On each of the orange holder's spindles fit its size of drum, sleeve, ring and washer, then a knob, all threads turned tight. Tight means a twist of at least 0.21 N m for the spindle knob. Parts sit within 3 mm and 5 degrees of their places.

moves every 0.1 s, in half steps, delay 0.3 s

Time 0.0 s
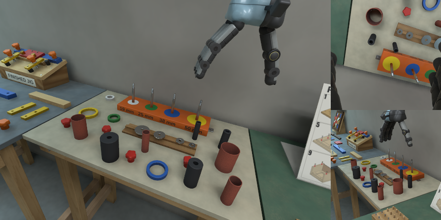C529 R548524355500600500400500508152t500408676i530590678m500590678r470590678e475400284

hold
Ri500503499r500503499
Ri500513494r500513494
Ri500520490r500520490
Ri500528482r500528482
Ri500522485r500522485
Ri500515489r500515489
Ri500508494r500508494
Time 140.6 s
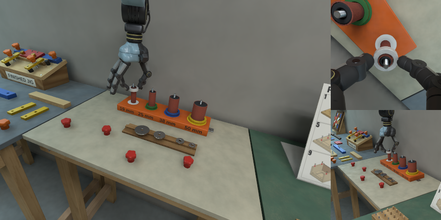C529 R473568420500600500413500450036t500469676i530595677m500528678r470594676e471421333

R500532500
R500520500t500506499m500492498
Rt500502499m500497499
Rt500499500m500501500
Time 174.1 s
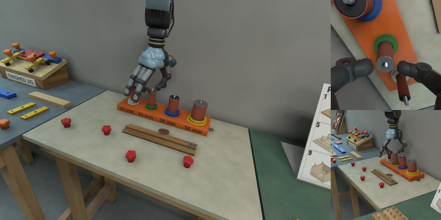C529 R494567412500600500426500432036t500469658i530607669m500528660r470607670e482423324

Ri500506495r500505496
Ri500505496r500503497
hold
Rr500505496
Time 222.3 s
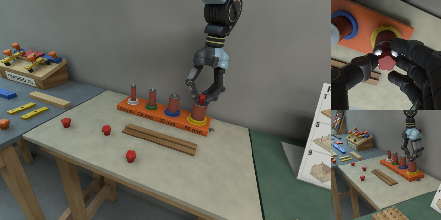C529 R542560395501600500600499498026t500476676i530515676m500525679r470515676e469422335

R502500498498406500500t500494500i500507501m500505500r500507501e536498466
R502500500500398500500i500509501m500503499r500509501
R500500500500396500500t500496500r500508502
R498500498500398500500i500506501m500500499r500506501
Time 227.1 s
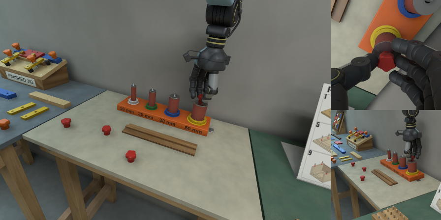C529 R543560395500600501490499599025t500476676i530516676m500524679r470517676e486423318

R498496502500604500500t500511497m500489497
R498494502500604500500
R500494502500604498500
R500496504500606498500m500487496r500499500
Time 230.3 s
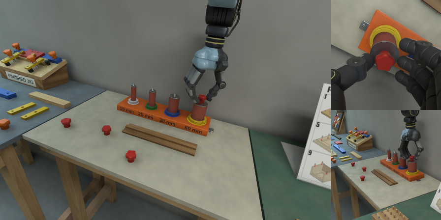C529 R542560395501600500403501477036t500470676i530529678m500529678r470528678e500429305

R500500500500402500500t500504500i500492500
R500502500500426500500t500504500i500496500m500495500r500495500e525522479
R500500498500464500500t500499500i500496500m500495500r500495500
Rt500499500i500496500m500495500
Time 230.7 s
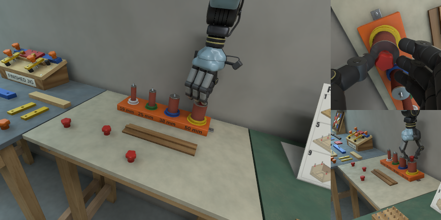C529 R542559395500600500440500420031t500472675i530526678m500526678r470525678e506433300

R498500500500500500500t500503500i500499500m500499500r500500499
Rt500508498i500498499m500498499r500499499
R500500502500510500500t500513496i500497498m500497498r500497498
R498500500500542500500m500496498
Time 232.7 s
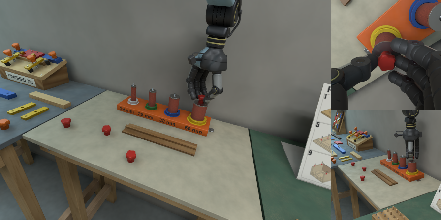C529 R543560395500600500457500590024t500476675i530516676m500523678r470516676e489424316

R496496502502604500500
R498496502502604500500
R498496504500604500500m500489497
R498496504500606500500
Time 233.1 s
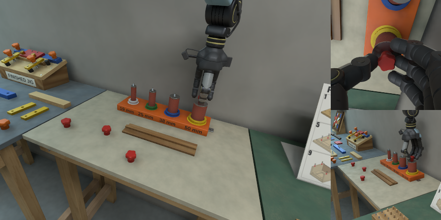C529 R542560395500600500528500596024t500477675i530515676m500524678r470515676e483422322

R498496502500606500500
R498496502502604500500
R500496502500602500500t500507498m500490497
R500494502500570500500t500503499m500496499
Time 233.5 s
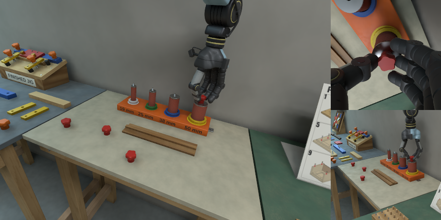C529 R542560395500600500585500553024t500477675i530515676m500524679r470515676e476422329

R500496502t500499500m500500499
R500496500500502498500i500501500m500501500r500501500
R500498500500492498500t500499500i500502500r500502500
R498498500500464500500t500499500m500501500
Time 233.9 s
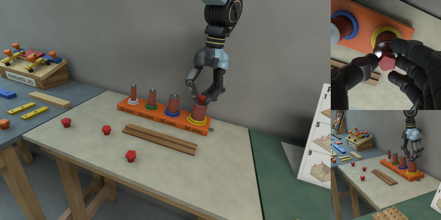C529 R542560395500600500600500498025t500477675i530515676m500525679r470515676e470422335

R500500500500428500500t500497500i500503500m500502500r500503500e530498471
R502500498498402500500t500494500i500508501m500505500r500508501
R500500498498394500500i500510501m500504499r500509501
R498500500498394500500i500509501m500501499r500508501
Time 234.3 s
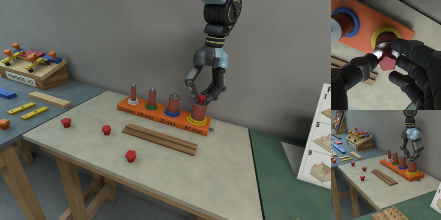C529 R542560395501600500599499514028t500475675i530516676m500527679r470517676e470422334

R500500498500396500500i500506501r500506501
R500500498500398500500
R500500498500398500500r500502501
R500500500498398500500m500499500
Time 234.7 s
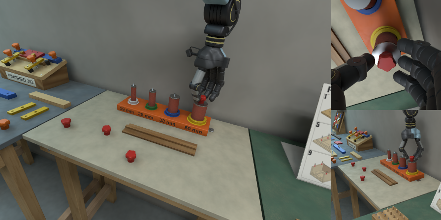C529 R542560395501600500564500577037t500470675i530526677m500530678r470526677e477421327

R500500500498398500500
R500502500498398502500
R500502500500398502500e539512464
R500500500500398500500
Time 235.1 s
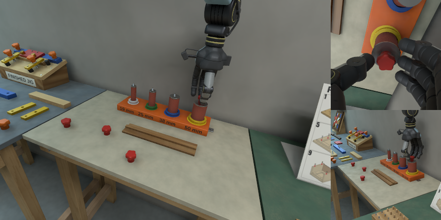C529 R542560395501600500498500600036t500470675i530528678m500529678r470528678e483422321

R500500498500398500500
R498500500498398500500
R500502500498398500500
R500500500500398500500e536520466
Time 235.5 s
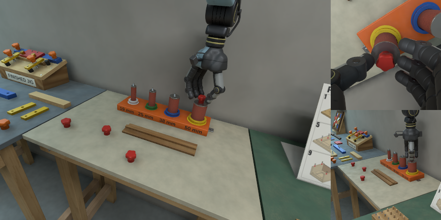C529 R542560395500600500439500580036t500470675i530528678m500529678r470528678e490424315

R500500500500398500500
R500500498500398500500
R500500500500400500500
R498500500498402502500
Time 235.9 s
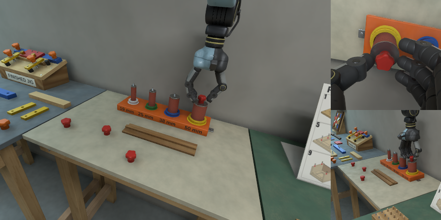C529 R542560395501600500401501511036t500470675i530528678m500529678r470528678e497427309

R500502500498402502500t500501500i500498500m500498500r500498500
R500502502500402500500t500505500i500496500m500495500r500495500
R500502498500404500500t500508500e532526470
R498500498500430500500t500504500i500496500m500495500r500495500
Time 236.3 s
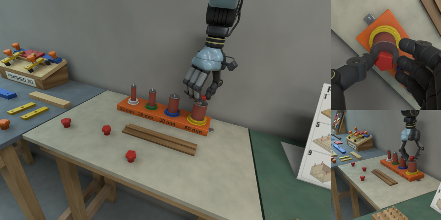C529 R542560395500600500417500444036t500470675i530528678m500529678r470528678e503431303

R500500500500466500500t500498500i500496500m500495500r500495500
Ri500496500m500495500r500495500
Rt500501500i500501500m500499500r500501500
Rt500506499i500500499m500498499r500500499
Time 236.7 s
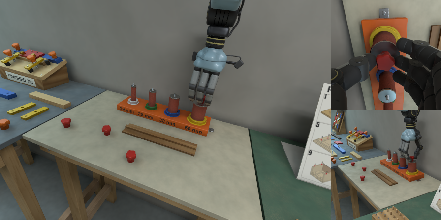C529 R542560395501600500458500409028t500473676i530524678m500524678r470524678e509436298

R500500500500512500500t500511497i500498499m500496498r500498499
R498500500500546500500t500512497i500496499m500494498r500495499
R498500500500578500500i500496499r500496499
R498500500500596500500t500511497m500493498r500497499
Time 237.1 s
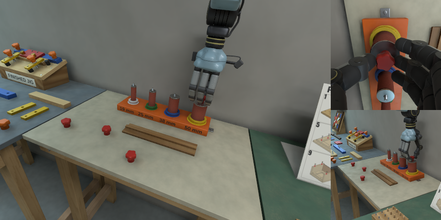C529 R542560395501600500461501408026t500473676i530522677m500522678r470521677e509436297

R498500498500602500500i500498500
R498500498500604500500
R498498498500602500500
R498498498500602500500e471480525
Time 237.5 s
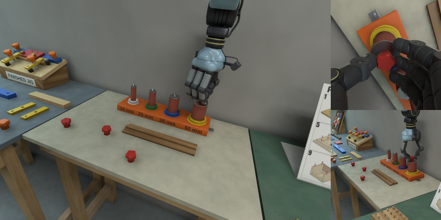C529 R542560395500600500420500440024t500475675i530518676m500522678r470517676e505433301

R496498498502602500500
R496498498500604500500
R496498498500604500500
R496498498500602500500t500511497i500499500m500491498r500498500
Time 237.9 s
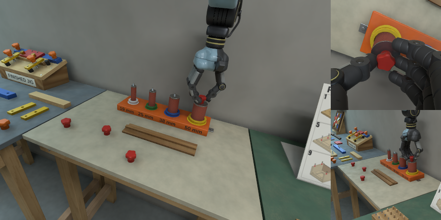C529 R543560395500600500400500507024t500475676i530517677m500523678r470516676e499429307

R496498498500602500500
R496498500500604500500
R496498500500606500500i500498500m500489497
R496498502500608500500r500499500
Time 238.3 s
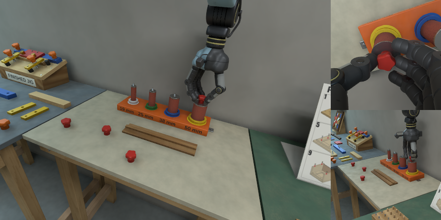C529 R543560395500600500423500564024t500476676i530517677m500523678r470516676e493425313

R496498502500608500500m500488496e466490530
R496496502500606500500
R496496502500606500500
R496496502500608500500t500509497m500489497
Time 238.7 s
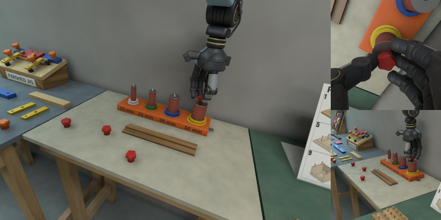C529 R543560395500600500495500600024t500477676i530515677m500523679r470514676e486423319

R496496503500608500500t500508497i500501500r500501500
R498496504500602500500t500507498m500491498
R498496504500568500500t500502499i500501500m500496499r500501500
Rt500499500i500499500m500500499r500499500
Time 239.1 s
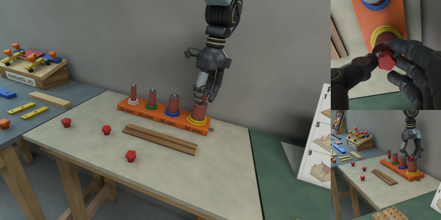C529 R542560395500600500564500577024t500477676i530515677m500524679r470514676e480422325

R498496502500502498500i500501500m500501500r500501500
R500498502500492500500t500499500
R498500500500460500500i500502500m500501500r500502500
R500502498500424500500t500497500i500503500m500502500r500503500
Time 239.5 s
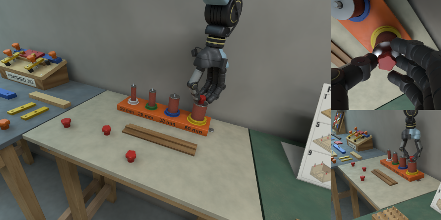C529 R542560395500600500588500547026t500475676i530515677m500525679r470514676e475421330

R500500498500400500500t500493500i500509501m500505500r500509501
R500498500498394500500t500494500i500510501m500504499r500511501
R500500500498394500500t500497500i500509501m500502499e537506464
R500502500500396500500m500500499r500506501
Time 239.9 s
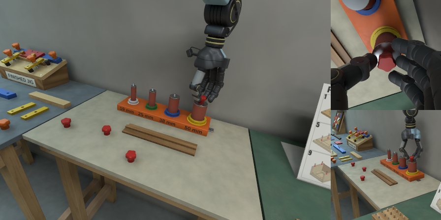C529 R542560395500600500566499575030t500474676i530518677m500527679r470517676e477421328

R500502498500396500500
R500500500500396500500
R498500500498396500500
R500500498498396500500
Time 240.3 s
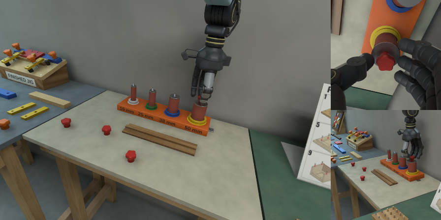C529 R542560395501600500498500600037t500469676i530527678m500529678r470527677e484422321

R500500500500396500500i500501500
R500500500500398502500
R500500498498398500500
R500500500498400500500e536520468
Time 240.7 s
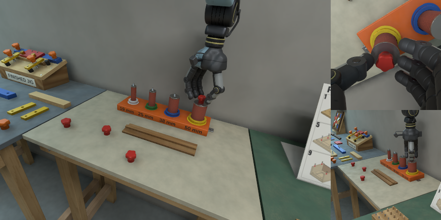C529 R542560395501600500432501573036t500469676i530528678m500529678r470528678e490424315

R498500500500400500500
R500502500500400502500
R500502500500400500500
R498502500498400500500
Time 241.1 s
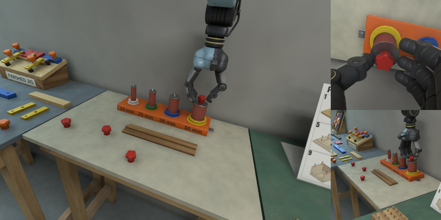C529 R542560395501600500401501510036t500469676i530529678m500529678r470528678e497427308

R500500498500402500500t500503500i500498500m500497500r500498500
R500500500500402502500t500506500i500495500m500495500r500496500
R500502500500404502500i500491500m500495500
R500500500500430500500t500501500i500496500m500495500r500496500
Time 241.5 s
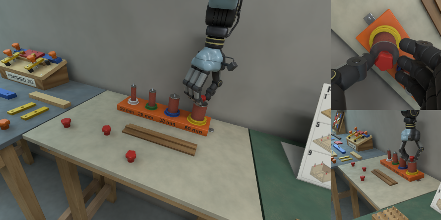C529 R542560395501600500418501443036t500469676i530529678m500529678r470528678e503432303

R498500500500468500500i500495500m500495500r500496500
Ri500497500m500495500r500496500
Rt500503499i500501500m500499500r500501500
Rt500507498i500499500m500498499r500499500
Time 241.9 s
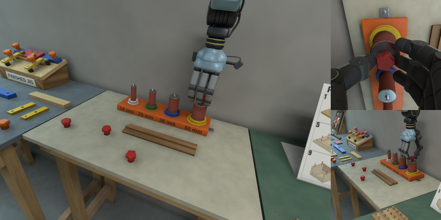C529 R542560395500600500461500408028t500472677i530522678m500523678r470524678e509436298

R500500500500512500500t500514496i500496499m500495498r500497499
R500500500500546500500t500522492i500491497m500490496r500491497e491492509
R500498500500578498500t500527488i500488495m500485494r500488495
R498498498500596498500
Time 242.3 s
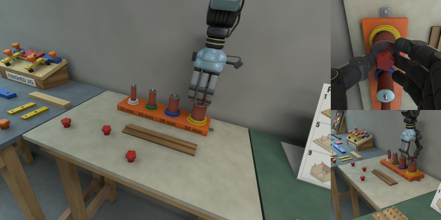C529 R542560395500600500461500408026t500473676i530521678m500522678r470522678e509436298

R497498496500598500500t500525489i500493498m500481494r500493498
R497496496502600500500
R497496496500602500500
R495496495500602500500
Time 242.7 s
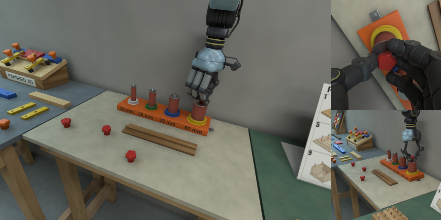C529 R543560396501600500420501440023t500477675i530509673m500523678r470511673e505433301

R495496495500598500500m500480493e469478522
R495496495500596498500
R494496497500594498500
R492496497500596500500
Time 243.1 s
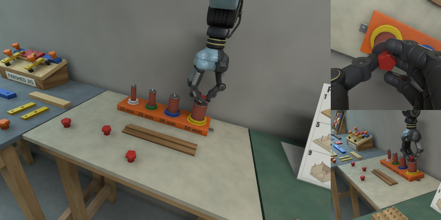C529 R543560395500600500400500505023t500478675i530507673m500524678r470508673e499429307

R492496497500596500500
R492494499500596500500
R488494499500596500500t500524489m500481494
R486494498500596500500t500524489
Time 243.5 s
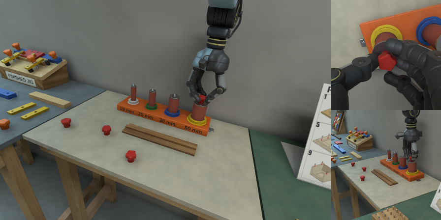C529 R543561395500600501423500564023t500478675i530507673m500524678r470508673e494426312

R490496503500596500500
R491496505500596500500m500479493e469490526
R487494507500596500500t500521490
R485494508500596500500t500522490
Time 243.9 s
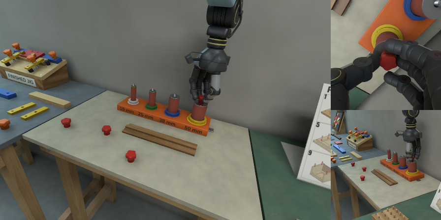C529 R544560394500600500477500597023t500480675i530507673m500526679r470508673e488424317

R487496510502594500500
R489496511502570500500m500480493
hold
R490496515500510500500t500520490
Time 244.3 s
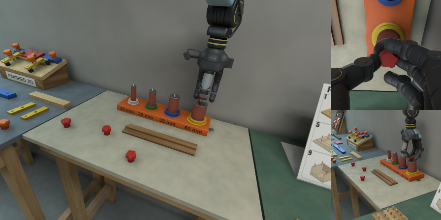C529 R544561393501600500541500591020t500482674i530506673m500525679r470508673e482422323

hold
hold
Rt500513494m500487496
Rt500503499i500501500m500497499
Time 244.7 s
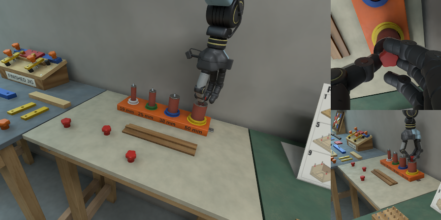C529 R543561393501600500560500580020t500482674i530505673m500526679r470508673e479422325

Rt500499500m500501500
Rr500501500
Rt500501499i500502500m500501500r500502500
Rt500502499i500502500m500501500
Rt500500499i500504501m500504500r500505501
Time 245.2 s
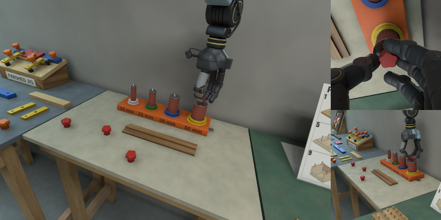C529 R543560394501600500560500580025t500478675i530505673m500527680r470508673e479421325

R502498502t500495499i500514503m500506499r500512502
Rt500490500i500520504m500506499r500517504
Rt500489500i500519504m500503499r500515504
Rt500492501m500500499r500511503
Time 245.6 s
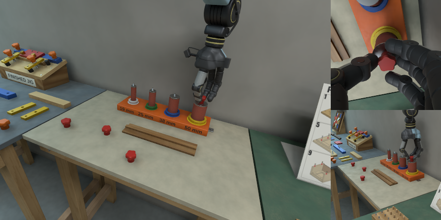C529 R542560395500600500560500580030t500476675i530508673m500529680r470511674e479421326

R498500500t500498500i500507501m500498499
Ri500503501m500498500
Rt500501500r500502500
hold
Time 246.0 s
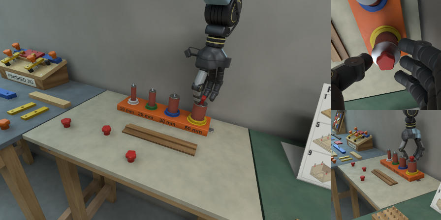C529 R542560395500600500560500580043t500466675i530528677m500532678r470528678e479422326

Ri500501500
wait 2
R500486500
R498466500
R493454495500490500500
R484454486500474500500
R466470466498452500500
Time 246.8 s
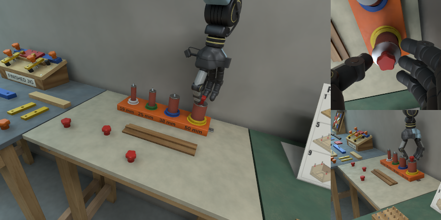C529 R542559395500600500561500580041t500467675i530531678m500531678r470530678e479421326

R448486447498434500500
R433504438498424502500
R431516437498422502500
R433524438496422502500
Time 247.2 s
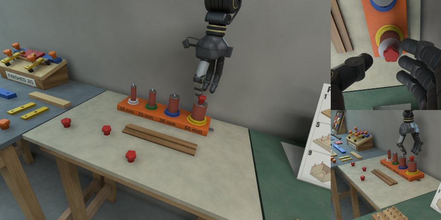C529 R539551392501600500546500589041t500467675i530531678m500531678r470530678e475415320

R435526438496422500500
R435528438496420500500e499478454
R435530438498420500500e501480454
R435532438498422502500
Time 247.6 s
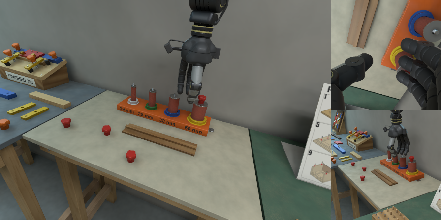C529 R527553381501600500500500600041t500467675i530531678m500531678r470530678e473407310

R435532440496422500500
R435534440496422500500
R437536440498422500500
R437536438498422500500
